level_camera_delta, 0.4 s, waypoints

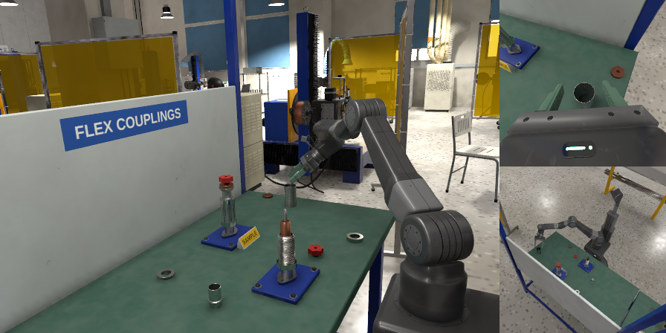R 152 455 1513, -76 64 1, 1 0 100, 75. Base. Camera 580, -1 26 97, 100 5 0

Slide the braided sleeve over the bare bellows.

R491572500 B500500500
